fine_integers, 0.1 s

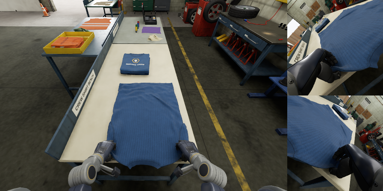R 345 -193 25, 13 2 -99, 97 18 14, 30, tips 15 24 125, 21 69 125, 4 69 125, -13 70 121, -28 72 109. L 345 167 24, 14 -2 -99, -97 17 -14, 30, tips 15 -24 124, 21 -70 125, 4 -70 125, -12 -70 122, -28 -72 109. Base. Head 0 46. Camera 111 0 704, 70 0 -72, 0 -100 0
34524,-19313,2454,19532,23390,1545,3029,1533,2399,12478,2112,6931,12512,389,6926,12514,-1277,6974,12142,-2806,7182,10926,34537,16709,2420,-19576,23314,-1641,3029,1514,-2442,12426,2074,-6964,12527,399,-6977,12541,-1232,-7006,12191,-2774,-7207,10899,0,0,0,-10,8006

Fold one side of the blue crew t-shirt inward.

34041,-19455,3617,19554,23410,1592,3046,1527,2376,12442,2117,6974,12507,393,6918,12517,-1284,6984,12150,-2801,7202,10926,34006,16761,3584,-19575,23316,-1641,3011,1518,-2415,12395,2107,-6971,12506,393,-7006,12495,-1230,-7032,12196,-2790,-7126,10919,-5,0,-1,-4,7986
